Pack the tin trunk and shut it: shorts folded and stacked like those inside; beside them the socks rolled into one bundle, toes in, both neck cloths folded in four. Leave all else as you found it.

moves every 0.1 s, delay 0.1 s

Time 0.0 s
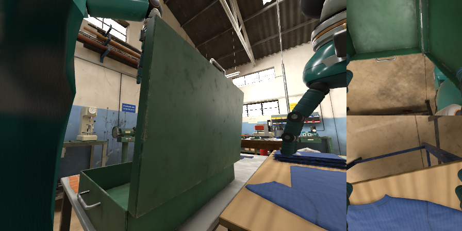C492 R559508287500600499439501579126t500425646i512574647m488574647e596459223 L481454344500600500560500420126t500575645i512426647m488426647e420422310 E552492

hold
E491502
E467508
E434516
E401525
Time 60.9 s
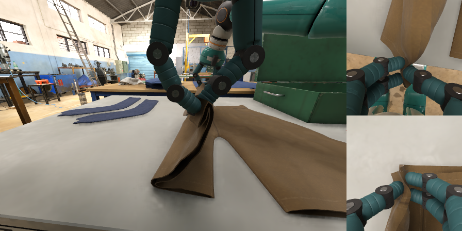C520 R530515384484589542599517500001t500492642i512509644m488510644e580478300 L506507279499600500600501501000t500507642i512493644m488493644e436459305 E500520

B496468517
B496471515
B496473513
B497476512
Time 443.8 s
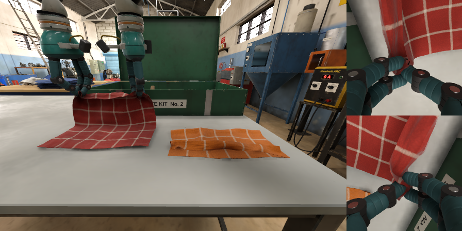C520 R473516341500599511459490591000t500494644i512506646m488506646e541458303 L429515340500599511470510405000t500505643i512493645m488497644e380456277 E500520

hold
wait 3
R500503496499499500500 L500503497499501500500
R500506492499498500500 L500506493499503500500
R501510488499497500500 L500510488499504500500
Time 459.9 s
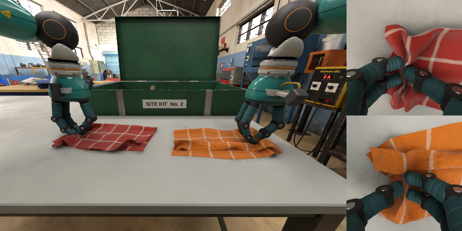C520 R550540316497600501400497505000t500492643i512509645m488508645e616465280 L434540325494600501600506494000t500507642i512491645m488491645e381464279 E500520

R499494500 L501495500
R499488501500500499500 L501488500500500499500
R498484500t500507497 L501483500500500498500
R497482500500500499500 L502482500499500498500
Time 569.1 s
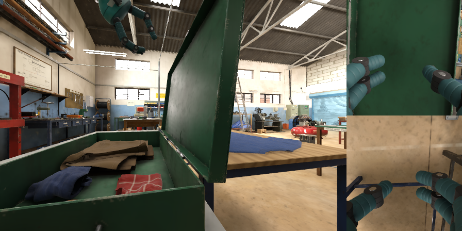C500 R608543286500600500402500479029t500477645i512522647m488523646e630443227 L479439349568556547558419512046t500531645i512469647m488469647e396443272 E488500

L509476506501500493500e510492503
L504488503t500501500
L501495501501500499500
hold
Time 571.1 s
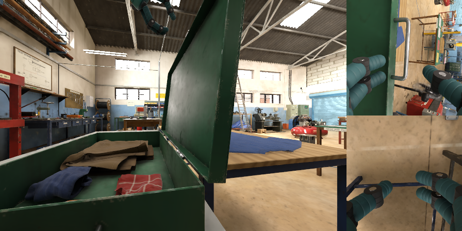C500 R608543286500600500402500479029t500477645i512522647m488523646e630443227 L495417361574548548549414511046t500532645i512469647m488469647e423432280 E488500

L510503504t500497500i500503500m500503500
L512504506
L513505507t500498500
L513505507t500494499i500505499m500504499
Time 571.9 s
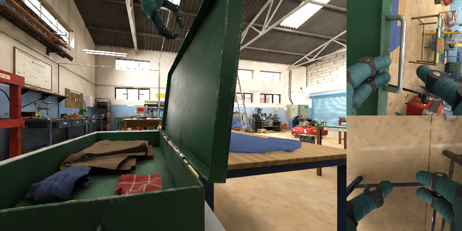C500 R608543286500600500402500479029t500477645i512522647m488523646e630443227 L505420366574548547549414511031t500524645i512476646m488476646e432433282 E488500

Lt500500501m500502500
Lt500497499i500503499m500503499
Lt500501500i500500501m500501500
L500501500
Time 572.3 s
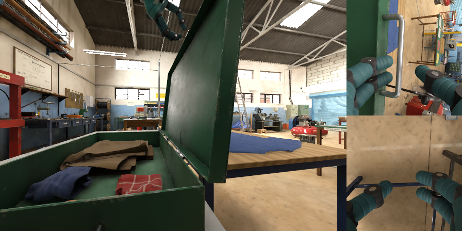C500 R608543286500600500402500479029t500477645i512522647m488523646e630443227 L507421367574548548549414510026t500522645i512479646m488478646e435433282 E488500

Li500499501
L500500501
L501501502
L504502502
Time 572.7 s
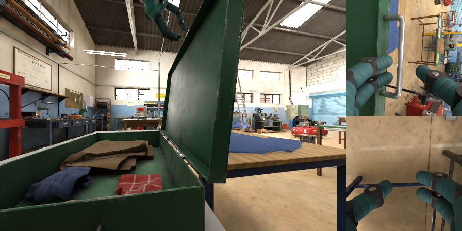C500 R608543286500600500402500479029t500477645i512522647m488523646e630443227 L507421367574548548549414511028t500523645i512478647m488478646e435433282 E488500

L506504503
L507504504
L507505505
L508505505
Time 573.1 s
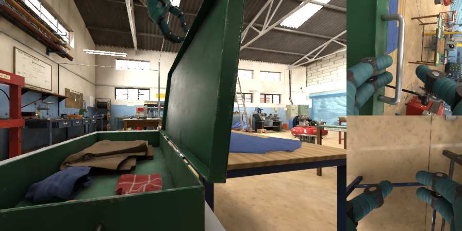C500 R608543286500600500402500479029t500477645i512522647m488523646e630443227 L509423368574548548549414511028t500523645i512478647m488478646e437433283 E488500

L507504504
L505502503
hold
hold
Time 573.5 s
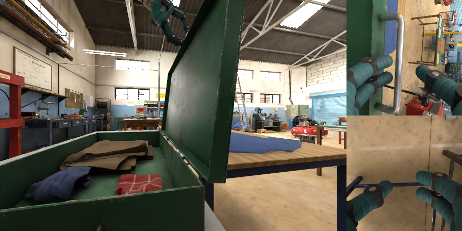C500 R608543286500600500402500479029t500477645i512522647m488523646e630443227 L512424370574548547549414511028t500523645i512478647m488478646e441434283 E488500

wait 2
Li500501499
Lt500497500i500504499m500502500
L500501500
L499501500t500497499
L499501500t500492497i500507498m500507498
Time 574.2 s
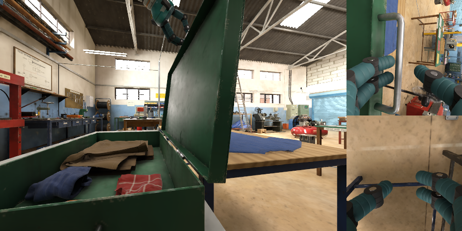C500 R608543286500600500402500479029t500477645i512522647m488523646e630443227 L512424370574548548549414511023t500521645i512481646m488480646e441434284 E488500

L499501500t500499500i500500501m500501500
Lt500496499i500503499m500504499
L500501500t500490497i500508498m500508498
Lt500488495i500510496m500509497
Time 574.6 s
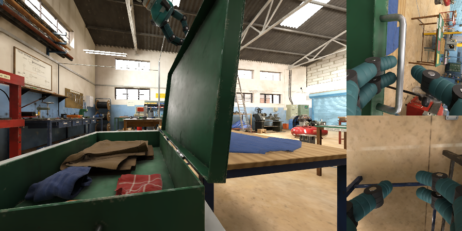C500 R608543286500600500402500479029t500477645i512522647m488523646e630443227 L511425370574548548549414511015t500516644i512484646m488483645e441434284 E488500

Lt500489496i500510497m500509497
L500499499t500492497i500509497m500508497
Li500509497
Lt500491497i500512496m500510497
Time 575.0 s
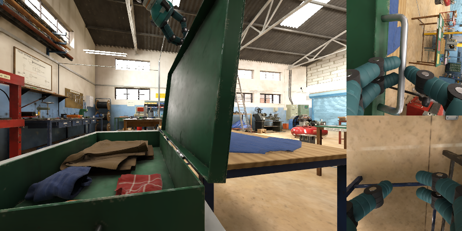C500 R608543286500600500402500479029t500477645i512522647m488523646e630443227 L511425370574548548549414511004t500508641i512488645m488488644e440435284 E488500

Lt500490496m500511497
hold
Lt500489495i500513495m500512495
Lm500512495
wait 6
Lt500494498i500507498m500506498
Lt500501500i500501500m500501500
L501500500t500501500i500499500m500499500
Lt500503500i500498500m500498500
Li500498500m500498500
L500501500
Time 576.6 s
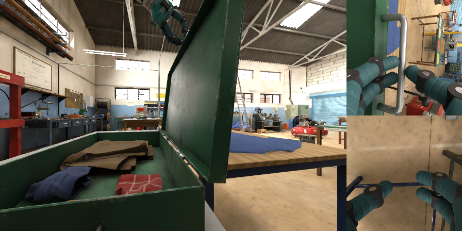C500 R608543286500600500402500479029t500477645i512522647m488523646e630443227 L511425370574548548549414511008t500510643i512485646m488485646e440435284 E488500

Li500499499m500499499
hold
Lt500503501i500499500m500499500
Lt500505502i500498501m500498501
L501500501t500506502
L502501501t500505502
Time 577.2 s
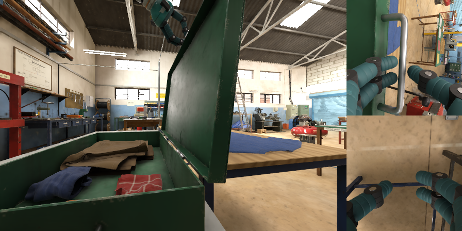C500 R608543286500600500402500479029t500477645i512522647m488523646e630443227 L511425370574548548549414511013t500514644i512484646m488484646e440435284 E488500

L503501501
L503501502m500499500
L503502502
Lm500498501
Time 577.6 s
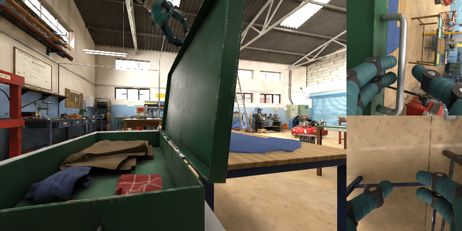C500 R608543286500600500402500479029t500477645i512522647m488523646e630443228 L512425370574548548549414511018t500518645i512483646m488483646e442435284 E488500

hold
Lt500498500i500501500m500499501
Lt500492498i500505499m500504499
Lt500485495i500511497m500509497
L501501501t500482492i500514495m500512495
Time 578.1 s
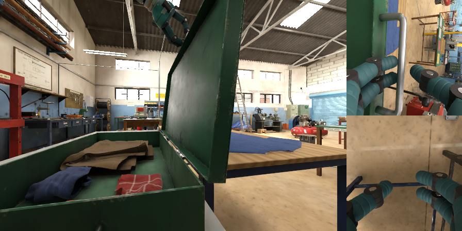C500 R608543286500600500402500479029t500477645i512522647m488523646e630443228 L512426371574548547549414511011t500514644i512485646m488487646e442435284 E488500

Lt500505502i500499501m500498502
Lt500509504m500494503
Lt500511504i500497501m500492503
Lt500503501m500503501
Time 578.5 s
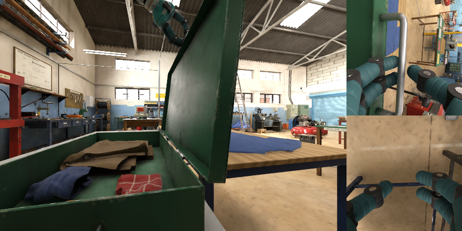C500 R608543286500600500402500479029t500477645i512522647m488523646e630443227 L513426371574548548549414511010t500514645i512486646m488488646e442435284 E488500

Lm500504500
Lm500505500
Lm500505500
Lm500505500
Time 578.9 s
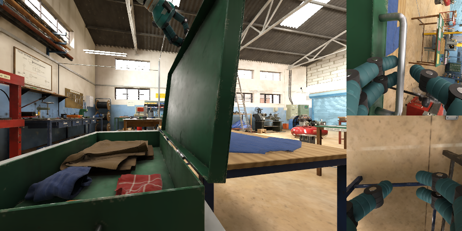C500 R608543286500600500402500479029t500477645i512522647m488523646e630443227 L513426371574548548549414511011t500516645i512485647m488491647e442435284 E488500

Lt500499500m500501500
Lt500492497i500506498m500505497
Lt500485494i500511496m500510495
Lt500482491i500514494m500513493
Lt500488494
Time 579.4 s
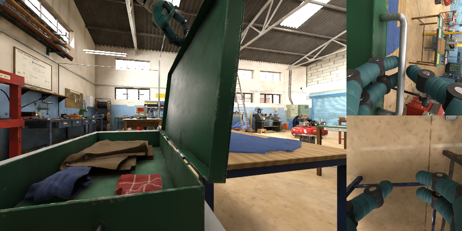C500 R608543286500600500402500479029t500477645i512522647m488523646e630443227 L513426371574548547549414511000t500508643i512488646m488495645e442435284 E488500

Lt500489495i500513495m500511495
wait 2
Lt500490495i500512495m500510495
hold
Lt500489495i500512495
hold
Li500512495m500510495
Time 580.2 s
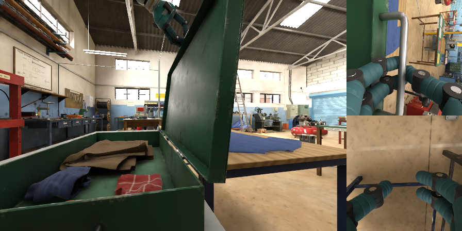C500 R608543286500600500402500479029t500477645i512522647m488523646e630443227 L513426371574548547549414511000t500504642i512491645m488498644e442435284 E488500

Li500513495m500511495
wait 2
L494498499t500489494m500511495
L490498498501500499500
L482498496m500511495
L476497495500500498500t500488494
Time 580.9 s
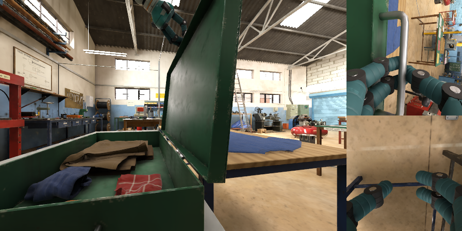C500 R608543286500600500402500479029t500477645i512522647m488523646e630443227 L511426370574547547549413510000t500504642i512493645m488499645e440435284 E488500

L472497494
L470498494501500499500m500511495
L468499494501500498500i500511495
L468500494
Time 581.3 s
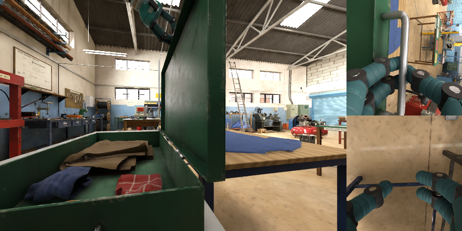C500 R608543286500600500402500479029t500477645i512522647m488523646e630443227 L501426368575545548547412510000t500504643i512494645m488500645e428437284 E488500

L468501494500500498500t500487493m500512494
L469502494
L469503495500500499500
L469503494500500498500
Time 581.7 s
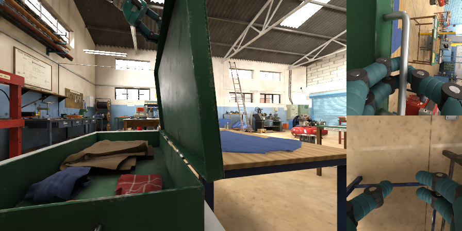C500 R608543286500600500402500479029t500477645i512522647m488523646e630443227 L488426366576543548545411510000t500504643i512495645m488500645e416440282 E488500

L469505494
L469506495501500498500
L470507495
L470507495500500499500
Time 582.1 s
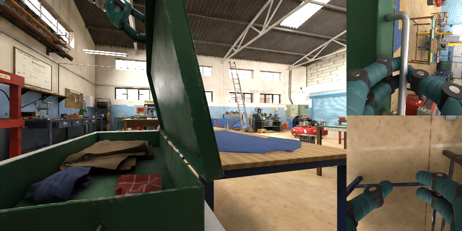C500 R608543286500600500402500479029t500477645i512522647m488523646e630443227 L476428363578541548542410509000t500504643i512496644m488500645e406444279 E488500

L471508495500500498500
L471509495
L471510495501500498500
L472511495
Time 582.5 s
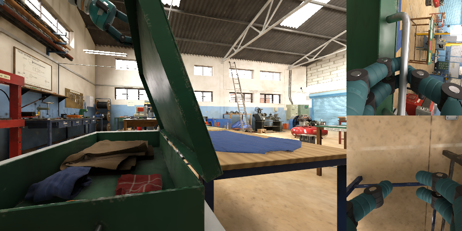C500 R608543286500600500402500479029t500477645i512522647m488523646e630443227 L465432361578539548540409509000t500504642i512496644m488500645e397449275 E488500

L472512495500500499500
L473512495500500498500e482509487
L474513495
L475514495500500499500
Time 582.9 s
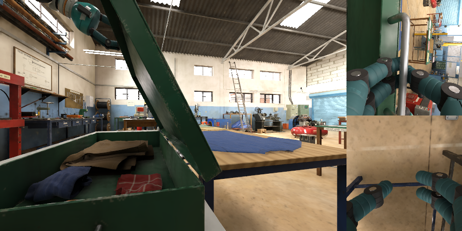C500 R608543286500600500402500479029t500477645i512522647m488523646e630443227 L453437359579537549538408508000t500503642i512497644m488500645e389453270 E488500

L477513495500500498500
L480512496
L485509497
L490507498
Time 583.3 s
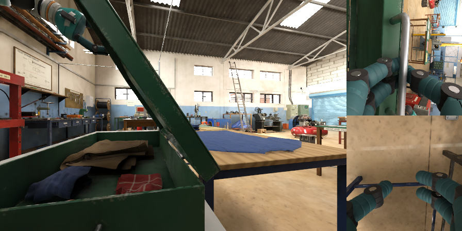C500 R608543286500600500402500479029t500477645i512522647m488523646e630443227 L444442357580535549536407508000t500503642i512497644m488500645e383458266 E488500

L494504499501500499500
hold
L500500500500500500500
hold
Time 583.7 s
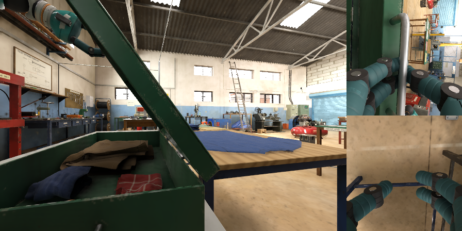C500 R608543286500600500402500479029t500477645i512522647m488523646e630443227 L442443357580534549535407507000t500503642i512497644m488500645e381459264 E488500

L499500500
L496502499
L492505498
L488509498500500499500
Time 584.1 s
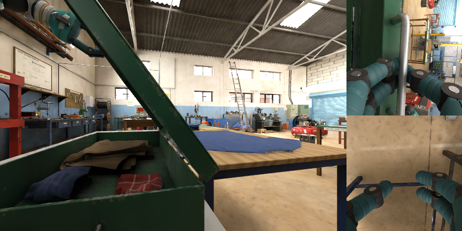C500 R608543286500600500402500479029t500477645i512522647m488523646e630443227 L441444357580535549535407508000t500503642i512497644m488500645e381459264 E488500

L484512497
L482514496500500498500
L480516496
L480517496501501499500
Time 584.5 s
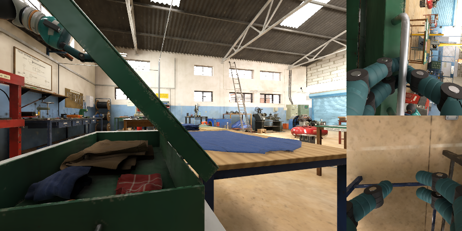C500 R608543286500600500402500479029t500477645i512522647m488523646e630443227 L434449355581533549533406508000t500503642i512497644m488500645e378463261 E488500

L480518496501501499500
L481519496500500498500
L482519496500500498500
L482519497
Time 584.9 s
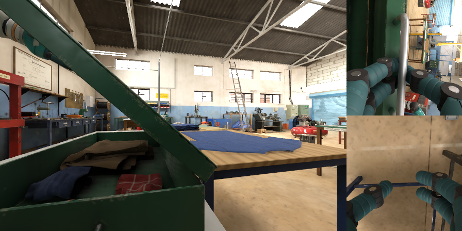C500 R608543286500600500402500479029t500477645i512522647m488523646e630443227 L426458354582531549531405507000t500503642i512497644m488500645e374468257 E488500

L483519497501500499500
L483521497501500498500
L484521497
L484521497500500499500
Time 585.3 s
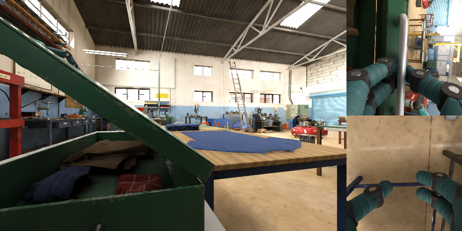C500 R608543286500600500402500479029t500477645i512522647m488523646e630443227 L419466353582528549529405506000t500503642i512497644m488500645e372473253 E488500

L485522497500500498500
L486522497i500509496
L486522497501500499500t500490495i500507497m500510495
L487523497501500499500t500497499i500502500m500505498
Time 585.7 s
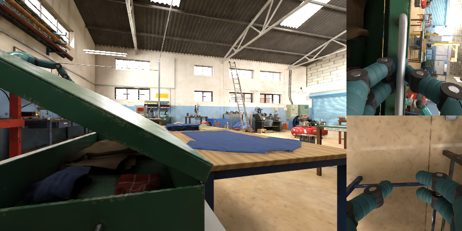C500 R608543286500600500402500479029t500477645i512522647m488523646e630443227 L413476351583527549527404506000t500503642i512496644m488500645e370478251 E488500

L488523498500500498500t500503501i500497501m500500501
L488523498500500498500t500503501
L489524498i500499500e499508496
L490525498501500499500m500501499
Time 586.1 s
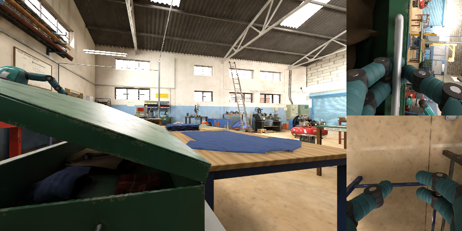C500 R608543286500600500402500479029t500477645i512522647m488523646e630443227 L407486350583524550525403505000t500506644i512492646m488498647e369483249 E488500

L491524498
L491525498500500498500
L492524498
L492526498500500499500
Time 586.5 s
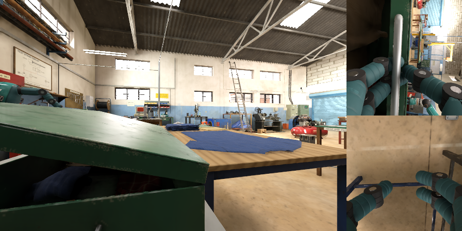C500 R608543286500600500402500479029t500477645i512522647m488523646e630443227 L403497349584522550523403505000t500507644i512491646m488498646e369488247 E488500

L493525499501500499500
L494525499500500498500
L494525499500500498500
L495523499
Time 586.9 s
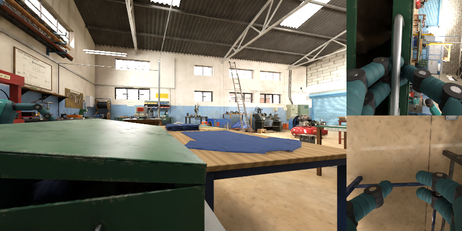C500 R608543286500600500402500479029t500477645i512522647m488523646e630443227 L401508349585520550520402505000t500507644i512491646m488498646e371494248 E488500

L496521499t500499500m500502499
L497516499500500499500m500503499
L497511499i500503499
L498506500
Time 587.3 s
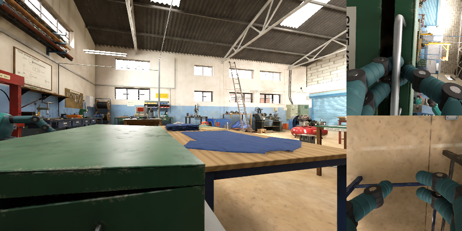C500 R608543286500600500402500479029t500477645i512522647m488523646e630443227 L400517349585518550518402504000t500506644i512491647m488498646e372499249 E488500

hold
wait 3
L499500500
L498502500
L498503499
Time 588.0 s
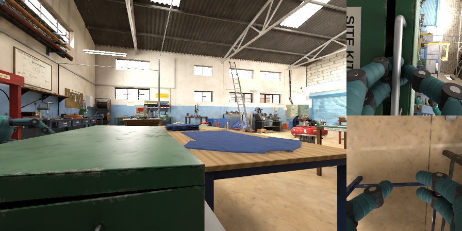C500 R608543286500600500402500479029t500477645i512522647m488523646e630443227 L399518349585518550518402504000t500506644i512491647m488498646e373500249 E488500

L499504499
L499504500
L499505500500500500500
L499504499
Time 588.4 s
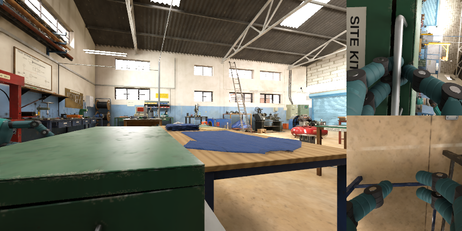C500 R608543286500600500402500479029t500477645i512522647m488523646e630443227 L399520349585518550518402504000t500506644i512491647m488498646e374501249 E488500

L499504499
L499503500
L499504500500500500500
hold
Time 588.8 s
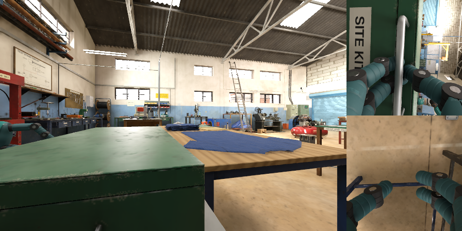C500 R608543286500600500402500479029t500477645i512522647m488523646e630443227 L399522349585518550518402504000t500506644i512492646m488498646e374502250 E488500

hold
Lm500500499
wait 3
L499501499
Lm500501500
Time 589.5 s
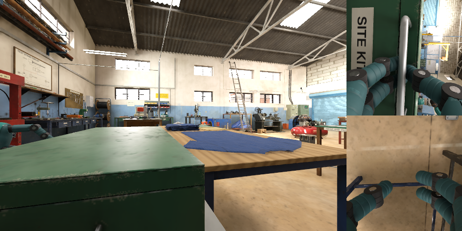C500 R608543286500600500402500479029t500477645i512522647m488523646e630443227 L399523349585518550518402504000t500506644i512493646m488497646e374502250 E488500

L499500499t500503501i500498500m500496500
L499499499t500508502i500494501m500490501
L498500499t500509502i500493501m500489501
Lt500508501i500493501m500490501
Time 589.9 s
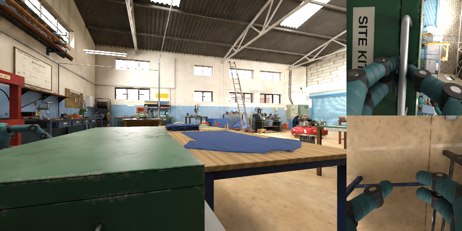C500 R608543286500600500402500479029t500477645i512522647m488523646e630443227 L398523348585518550518402504000t500509645i512491646m488494646e374502250 E488500

L499500500t500506500i500495500
Lm500496500
Li500498500
hold
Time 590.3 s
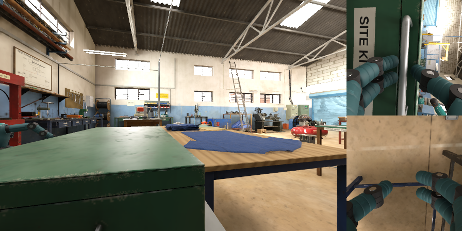C500 R608543286500600500402500479029t500477645i512522647m488523646e630443227 L398523348585518550518402504016t500517646i512485647m488484647e374502250 E488500

hold
Lt500502500i500497500m500498500
hold
L499500500m500498500
hold
Lt500503500i500497500m500497500
